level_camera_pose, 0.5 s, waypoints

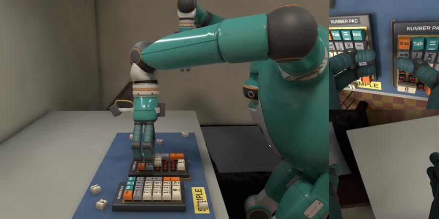R 85 128 1203, 0 100 0, -12 0 -99, 126, tips 0 -75 146, 12 74 147, -12 74 147. L -43 283 632, 0 98 -19, 12 19 97, 25, tips 0 24 132, 12 -19 131, -12 -18 130. Camera 349, 0 25 97, 100 1 0
R521532551500600500488500401126t500500500i500500500m500500500 L489571408500598481512519597025t500500500i500500500m500500500

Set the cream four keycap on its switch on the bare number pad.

L472575387501600499529501596022t500497498
